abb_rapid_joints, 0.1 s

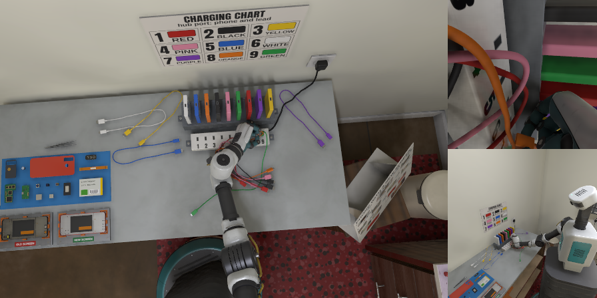R joints 34 10 33 -67 -49 40, 563 -485 864, -19 -77 -61, 94 -33 12, 1, tips 12 37 104, 18 60 108, 7 45 62, -10 43 56, -22 41 51. Torso joints 430. Base. Camera 368 -270 2091, 16 -6 -99, -41 -91 -1
MoveAbsJ [33.6,10.5,33.1,-67.1,-48.9,39.7], vmax, fine, tool0;
g_MoveTo 0.6;
Set_thumb [12.4,36.8,104.1];
Set_index [18.0,59.8,108.2];
Set_middle [6.6,45.0,62.2];
Set_ring [-10.3,43.2,55.5];
Set_little [-21.9,41.5,50.7];
Set_torso [430.5];
Set_base [0.0,0.0,0.0];

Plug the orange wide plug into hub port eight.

MoveAbsJ [35.3,10.0,28.2,-68.5,-50.0,42.3], vmax, fine, tool0;
g_MoveTo 0.0;
Set_thumb [20.5,57.0,91.9];
Set_index [23.1,37.4,93.1];
Set_middle [6.7,44.3,62.9];
Set_ring [-10.6,43.5,55.3];
Set_little [-21.4,41.4,50.7];
Set_base [-0.1,-0.1,0.0];
